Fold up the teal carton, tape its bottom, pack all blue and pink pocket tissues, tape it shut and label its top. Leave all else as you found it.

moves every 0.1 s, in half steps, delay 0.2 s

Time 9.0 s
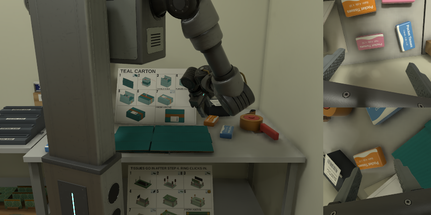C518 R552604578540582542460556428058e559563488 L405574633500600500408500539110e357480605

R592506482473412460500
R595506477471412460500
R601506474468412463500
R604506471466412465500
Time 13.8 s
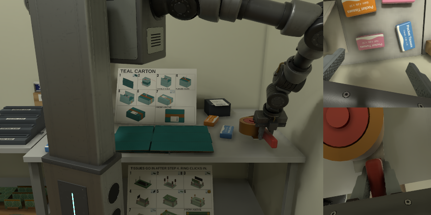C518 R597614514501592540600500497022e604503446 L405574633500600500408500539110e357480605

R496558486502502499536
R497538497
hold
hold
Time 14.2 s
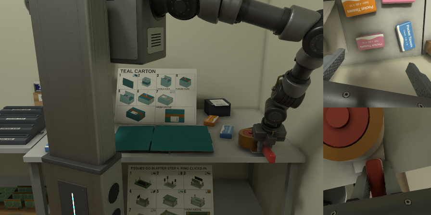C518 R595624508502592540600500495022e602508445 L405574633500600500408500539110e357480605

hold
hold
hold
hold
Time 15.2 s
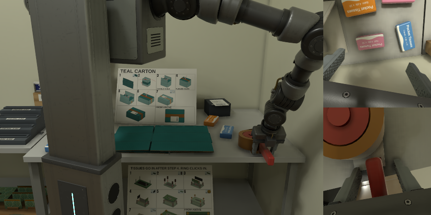C518 R595625508502591541600500494058e602509445 L405574633500600500408500539110e357480605

R498422499
R500446500
R500478500
hold
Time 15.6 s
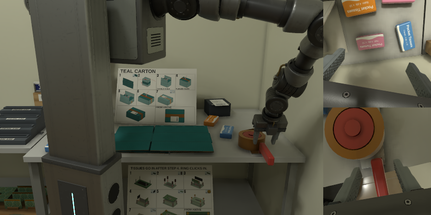C518 R595614508503591541600500494058e603499441 L405574633500600500408500539110e357480605

hold
hold
B497500498
B487500493
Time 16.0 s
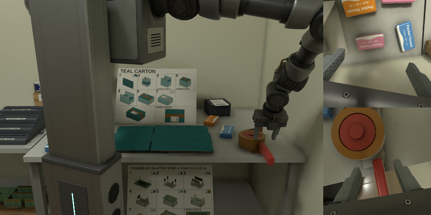C518 R595609508502591541600500494058e603497440 L405574633500600500408500539110e357480605

B472500486
B458501479
L497492488 B448501473
R499496490500502500500 B440502469
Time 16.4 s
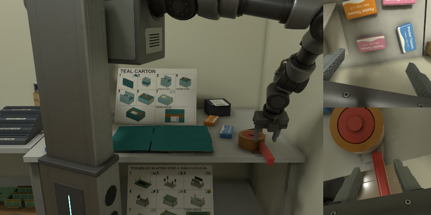C518 R593610502503592540600500493058e600498432 L406575630500600499408500540110e357480601

R499498496 L499498498 B436502469
B436502468
B441502472
B450501476
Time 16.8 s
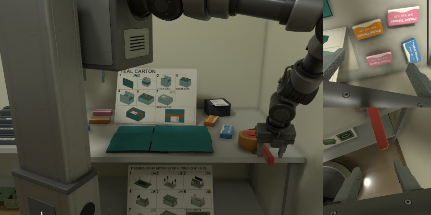C518 R585609467507592540599500484058e586497398 L409574610500600500412500548110e358480587

B461501482
R502502508 L501504504 B474500489
L502504506
hold
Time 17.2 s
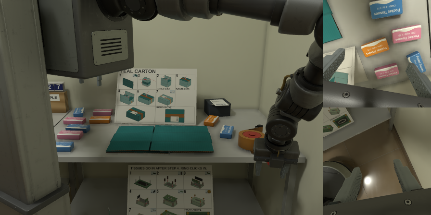C518 R575609438510591540597500477058e572497370 L409573593500600500416500554110e357480574

hold
hold
hold
hold
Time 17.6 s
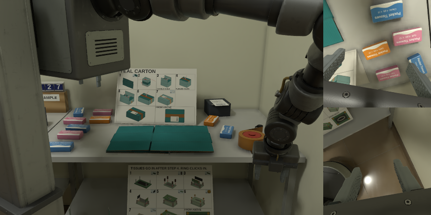C518 R574609435510591539597500476058e570498366 L409574591500600500416500555110e357480572

hold
hold
R501500512500500500540 L504504499500506500500
R498494554500496500540 L520512480499536498500
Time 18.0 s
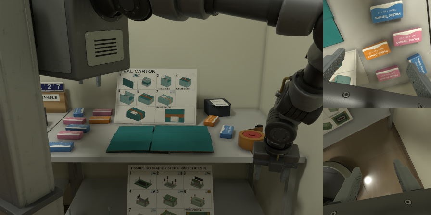C518 R573609435510591539597500476058e570498366 L409574591500600500416500555110e357480572

R496490602500494500540 L537520461501570496500
R494488636498492501540 L551528450502592493500
R498488643498492501527 L553530449502598493500e529508509
R497486646498492501500 L553532449502598493500e534508504
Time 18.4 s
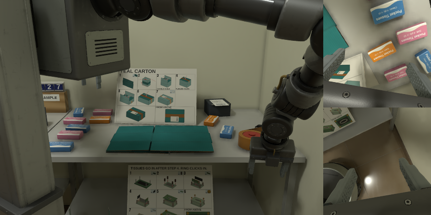C518 R573608444509591540598500478083e571501371 L412576588501600500430501572110e358481573

R496484642498492501500 L550530448504596493500e539508508
R495484638498492499500 L550528448504594493500
R495484640498492499500 L550528446506596492500
R495486640498492501500 L550528448509596494500
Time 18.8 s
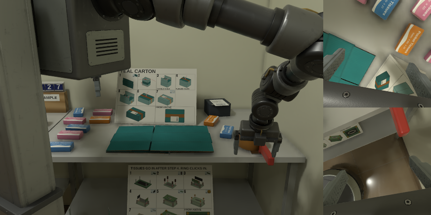C518 R573606472506592539599500483110e574511390 L422582578506600500489501599110e365483574

R496488642498492501500 L550530448509596494500e548512502
R496486642500492500500 L553530449509596494500e552514501
R495486640499492498500 L553530449511596493500e551516499
R495486640499492498500 L552530445513596493500e553514499
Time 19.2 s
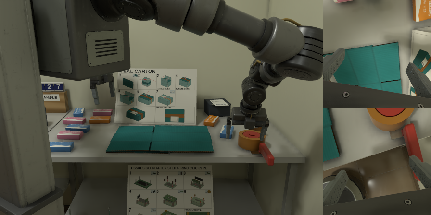C518 R572604496504592538599500488110e574517415 L431587569509600500544496590110e374486574

R495484638498492499500 L550526448513594493500
R495488625498492501500 L544526453511586493500
R496488611500494500500 L539522461511574493500
R498492579 L529518470509554496500
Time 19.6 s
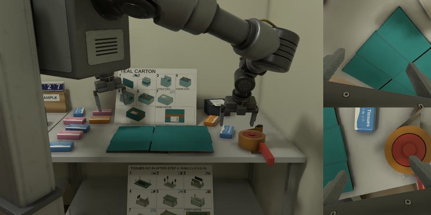C518 R571601527502593538600500494110e567518442 L442594557514599500592487537110e385489574

R499492550501498498500 L517510479505534497500
R501496520 L510502489501518498500
hold
R500500500500500500500 L500498500500500500500
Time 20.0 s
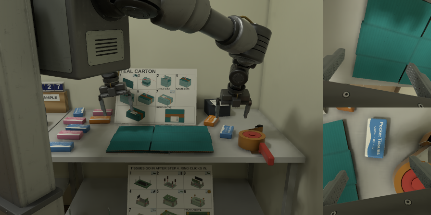C518 R570599544501593537600500498110e558515460 L449597551517599499599483497110e392492573

hold
L500500500
hold
B504500500
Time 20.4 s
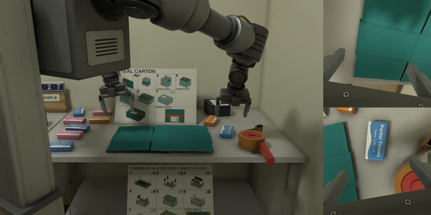C518 R570599545501593537600500498110e558515462 L449597551517598499598483495110e392492573

B515500500
B527500500
B530500502
B521500503
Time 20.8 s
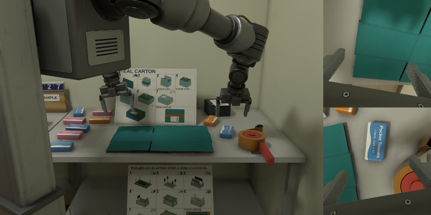C518 R571598545501593538600500498110e559515463 L450597552517598499598482494110e394492575

hold
hold
hold
hold
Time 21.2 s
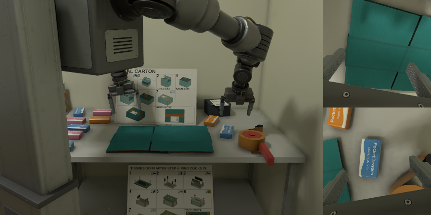C518 R577601556500593536600501498110e564515471 L456598562517599498598483495110e398492582

hold
hold
hold
hold
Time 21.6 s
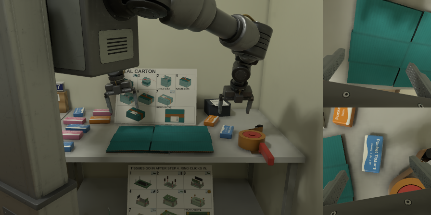C518 R575597552501592538600500498110e564515471 L454596558518598499598482495110e397492582

hold
hold
hold
R488544495500492500500 L492542484
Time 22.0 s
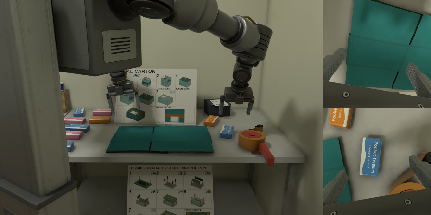C518 R576599554501593537600500498110e564515471 L455597560517599498598483495110e398492582

R476588488500484500500 L481586468
R465618478500480500500 L471614452500500500500
R468606479500482500500 L473604453
R473588482500488500500 L483586465e492584477
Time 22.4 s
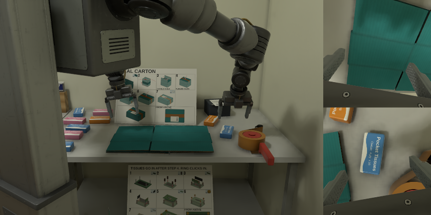C518 R575603553499593537600500501110e562519471 L454601558517599499598483495110e398498581

R481562492 L500564484e497564480
R484534500 L516536498
R478516504 L525516500
R480504501 L523502500
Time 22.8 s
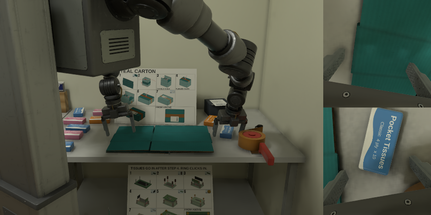C518 R569623550495593537599500512110e554528473 L450621550517598499598483495110e397514577

R485498498 L516498498501500498500
R485478500502494499500 L510492497501500489500
R483458505504490501500 L508486498498500478500
R478436510511486503500 L504478499497500464500
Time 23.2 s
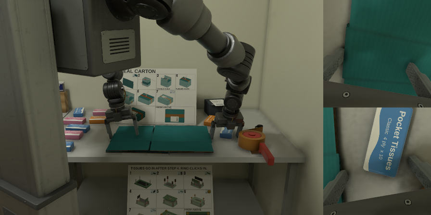C518 R566626550496593537599499511108e553529473 L453624550517599499598483495110e400516576

R472428511518484506500 L499472498495500450500
R462422512523482509500 L496468499497500441500
R454422512525482510500 L494466500495500435500
R447422510527486509500 L490464501495498433500
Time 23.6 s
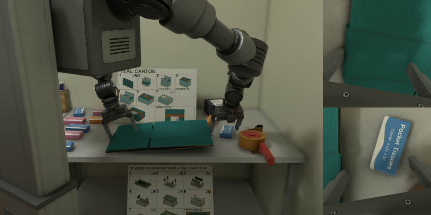C518 R565616551494590543598498518107e562525466 L452621550535594498593465494110e384517577

R448424507529494509500 L490464503495498433500e388532459
R464430503527498509500 L511466501497500439500
R484438502527498509500 L537470501499500447490
R498450501523498509500 L559468497499500457500
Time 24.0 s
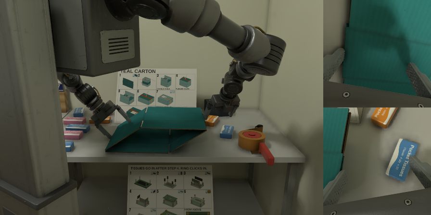C518 R557600552486581557597499525109e569523454 L449615550570572496572430496110e358523571

R500462500519498508500 L565464497498500468475
R498474501514498505500 L564454498497500474500
R494490502511498503500 L553454497499500480484
R486504502511498503500 L547462496500500484500
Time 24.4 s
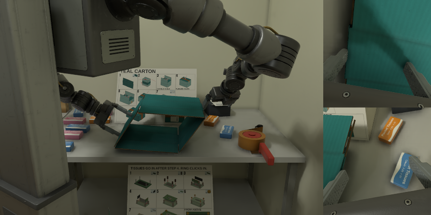C518 R556589553483571569597500525108e573523445 L457610550587549495549413497096e356529567

R481524499510496506500 L541472498498500484500
R479560485505496511500 L541480498498500478500
R477598469500496515500 L545482499498500469500
R477624469496496509500 L549482498497502464500
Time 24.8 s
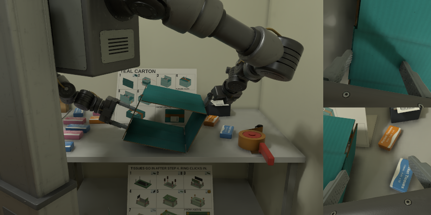C518 R556587553481564575597500524107e574524441 L462602549593537496537407498084e356531565

R489598488 L539482498497502464500
R491572498 L518482497499500471500
R487550499 L507488496498500478500
R485528500 L506494498
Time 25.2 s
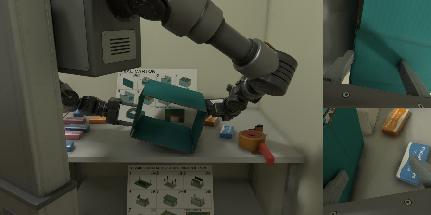C518 R554605549475562574596507526109e569534440 L470599549598517494517401499080e360539561

R488514501 L512498499e515508496
R492504502 L515500500e515502500
R490502501 L514500498e515504500
L508500500
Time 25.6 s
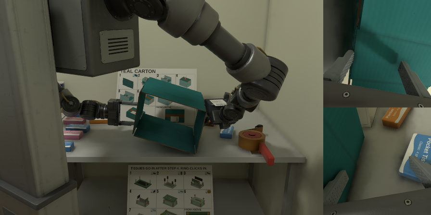C518 R552612549476562574596506526109e566537442 L470597549600507494507400500080e362543559

L506500498
hold
hold
hold
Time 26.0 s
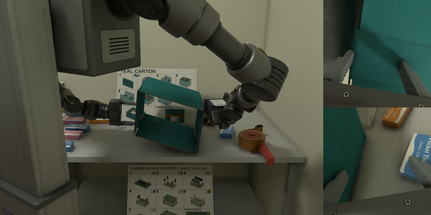C518 R552612549477562575597506525109e565537442 L472597549600507494507400500080e363543559

R498444501 L504492499499498498500
R502390499499498498500 L504480501499498496500
R507370502500498494500 L510458499492500494500
R506400498500498492500 L520440497481500492500
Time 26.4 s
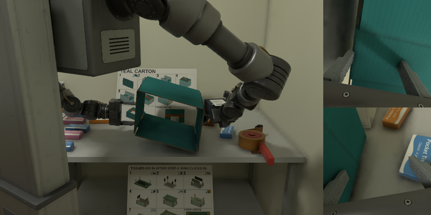C518 R553606549477563574597505525108e566536441 L472596549600506495506400500080e363543559

R513420501500498494500 L531432498457500495500
R521430501501498496500 L539438500432498499500
R527446499 L544450501414500502500e511492510
R527464499 L543464497406500506500e516498506
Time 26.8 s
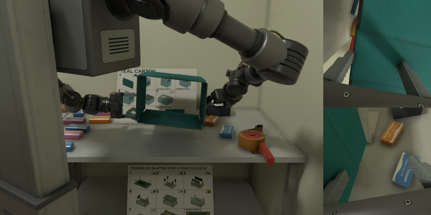C518 R556587548481564574597500525108e574525437 L474586549600501494502402518080e361541560

R527480499 L543478497403500507500e519506501
R527492499 L543492497401500507500e521516493
R523508500501500502500 L538508496403500507500e523524486
R518520499 L534520497407500508500e523526484
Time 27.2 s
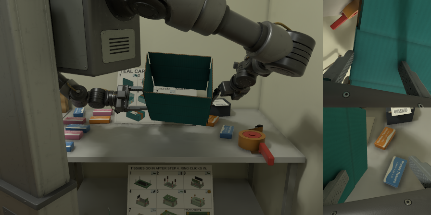C518 R563581548482564574597499525108e577520436 L482579549600500494504431573080e363540561

R516532500 L532532498417498515500e522520490
R516538500 L531540498430498524500e522508498
R509542502 L522542498455498532500
R498538501 L512538497480498534500
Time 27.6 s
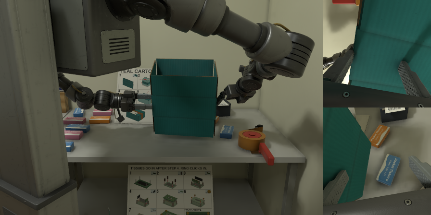C518 R569585547482564574597499524108e577520436 L487584549600503495506484599080e366545558

R490530501 L503530497496500532500
R492516502 L497518497501502527500
R509506502 L482506501501502520500
R527496501499500502500 L465500501506504517500
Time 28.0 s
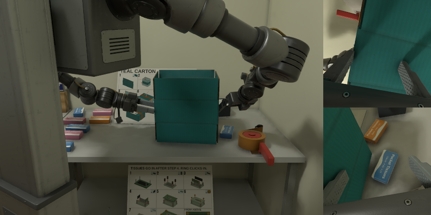C518 R571592547482564574597499524108e575523438 L489591549597523494506500600080e368542560

R533466500486514502500 L454484499525522524500
R523436500472528503460 L455466495546544534500
R511416501466536503460 L460452498560558538500e513370575
R504414501463536501460 L460454496562562542476e533364570
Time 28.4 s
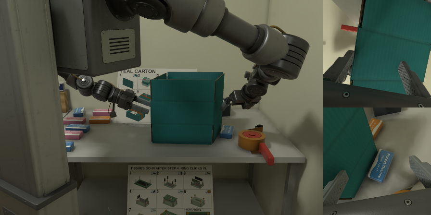C518 R575589547485568572598501519110e575522439 L482589549592537489515491598080e364536565

R498414501467532500460 L465450499562562542500e553364561
R494412500469530502471 L471444499563562544500
R487414497471528501500 L482434503563562544500
R481416497473526501500 L492424502565562543500
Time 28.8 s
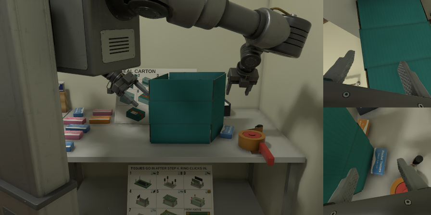C518 R576575548498581559600504498070e578510446 L476581548575563478552466579078e369511578

R469428500475522500500 L500418506565562543500
R459440502478520502500e478430568 L506416509565560543500e658340480
R446452508480518501500e474424569 L521420515565560543500e670344454
R438460510482518501500e468422568 L534428518565560543500
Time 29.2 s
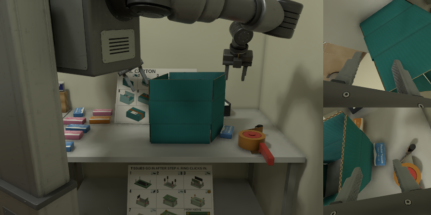C518 R571558547506590542598503479055e577498457 L474565549542590488588462527056e390484583

R435474511484514500500e465434563 L549446522558554541500
R439484512488512501500 L558462524550548534500
R453492510492508500500e471460539 L551478520538534525500e580470450
R469498508e480468526 L533486514525522516500e567478449
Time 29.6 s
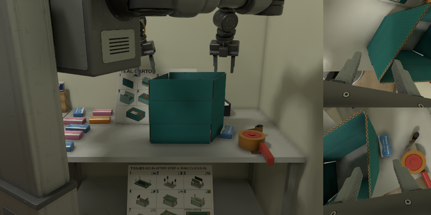C518 R560551549510595531595501468055e571484470 L482553552517597515597486480056e421458572

R485498504 L517494508513510509500e538484470
R490498501498500501500
hold
hold
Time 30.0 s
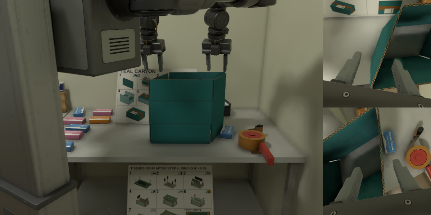C518 R554550551511595528594500465055e567478475 L488550555510596527594500465056e436453562

R501500502
R508524506500508500500e495502505 L506524500502508499500
R520566513500522500500e489524515 L519566501502524499500
R524594514500526500474e483544523 L521594503500528500474
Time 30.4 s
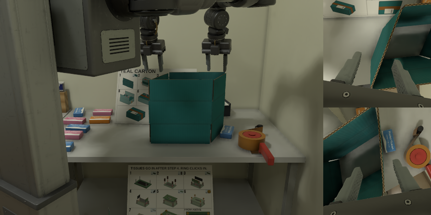C518 R554550551510596527594500465055e567478476 L488551555510596527594500465056e436453562

R518594512 L516590504
R507568504500506500460 L505568503500506500460
R500530500500502500460 L502530499501502498460
R497506497502500499460 L497506497502500499464
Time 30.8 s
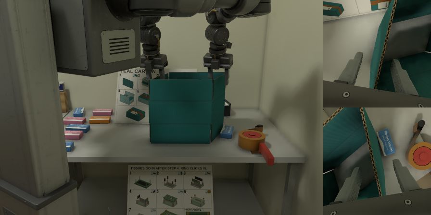C518 R558567553514596525588500453049e564484479 L491567555514596526588500453044e439464563

R497498497502500499473
hold
hold
hold
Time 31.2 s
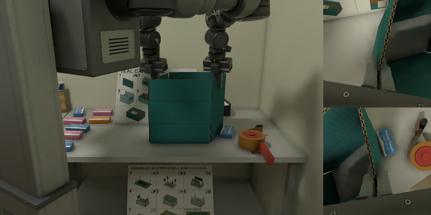C518 R557569553514596526588500453003e564487479 L491569555514595527588500452003e440467563

L498500501500500500500
hold
hold
R500498494500494500500 L499498502500494500500
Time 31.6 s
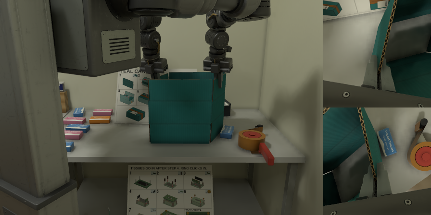C518 R558569553513596526588501453003e564487479 L491569555514595526588500452003e440467563

R498498484500484500500 L498498507500484500500
R496498470499470498500 L499498511500470500500
R493498456499458498500 L500498515501458502500
R490498447500448500500 L502498516501448502500
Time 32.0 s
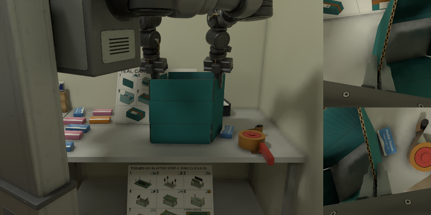C518 R557569551512596527591501459003e566487477 L491569556513595527591499458003e439467563

R487498443500444500500 L503498520500444500500
R485498444500442500500 L506500521500442500500
R483500449500442500500 L507500525500442500500
R484500453500444500500 L509500527501444502500e530506474
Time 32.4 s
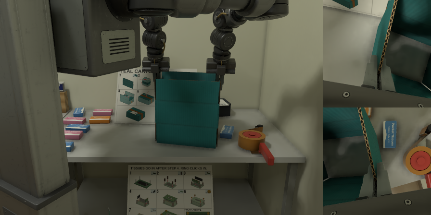C518 R555568541502596529600500491003e573486467 L492569559503595530600499491003e443469561

R488500462500448500500 L513500528501450502500e533498469
R493498475500462500500 L514498523500462500500e528492472
R498498486499480498500 L507498513500480500500e515498486
R503498503499496498500 L494498502500498500500
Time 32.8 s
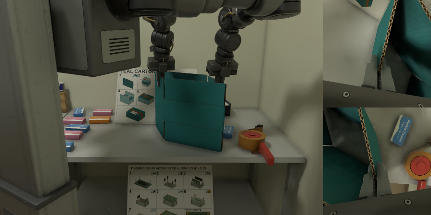C518 R552569533491596528596501527003e577485459 L494569564493596528596499526003e448471557

R509500520500508500500 L484498488502508499500
R516500539500518500500 L479500474502518499500
R522498552499524498500 L481500466501526502500
R521498558499528498500 L488500462501528502500
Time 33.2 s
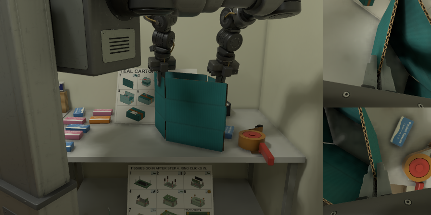C518 R553569535492596528596501526003e577485459 L494569563493596529596499527003e449470556

R518500561499528498500 L492498461501530502500
R513500557499526498500 L494498462501526502500
R505500544499520498500 L496498468501522502500
R503498526500514500500 L496500478501514502500
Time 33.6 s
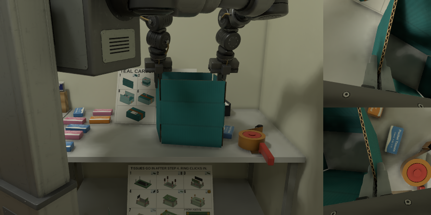C518 R557568547497596529600501509003e572486468 L492569555498596530600499508003e448468556

L497500488
hold
hold
R500500500
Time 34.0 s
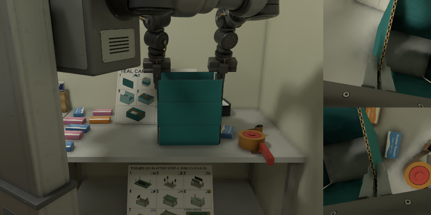C518 R558568551499596529600501500003e569486473 L491569552500596530600499500003e448467556

R500500500499500498523 L498500501500500500523
R500498500 L498498501
R500488500 L498490501
R498458501 L499458498
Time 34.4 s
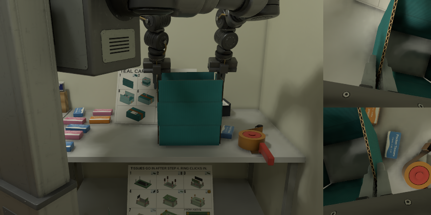C518 R558569551499596529600501500003e569486473 L491569552500596530600499500014e448468556

R498426501 L499426498
R500410500 L499410498e485424489
R499418498 L498418499e490418478
R498442499 L499442498e493436479
